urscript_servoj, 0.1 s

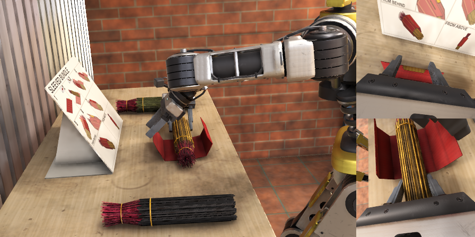R joints 61 11 -54 42 -92 91 -97, 520 -51 31, -30 55 -78, 87 48 0, 57. L joints 83 14 -106 88 -140 87 113, 555 88 77, 62 33 -71, 48 -88 1, 70. Torso joints 406. Base. Camera -47 1108 544, 42 -84 -35, -90 -43 -5
servoj([1.0634, 0.1910, -0.9488, 0.7276, -1.5974, 1.5841, -1.6955]) # right
rq_move(123) # right
servoj([1.4427, 0.2527, -1.8495, 1.5322, -2.4371, 1.5106, 1.9679]) # left
rq_move(94) # left
set_torso([0.406])
set_base([0.000, 0.000, 0.0000])

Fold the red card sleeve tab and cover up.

servoj([1.0594, 0.1867, -0.9521, 0.7180, -1.6022, 1.5778, -1.7018]) # right
rq_move(186) # right
servoj([1.4350, 0.2229, -1.8954, 1.5272, -2.4731, 1.5219, 2.0175]) # left
set_torso([0.405])
set_base([0.000, 0.000, 0.0002])
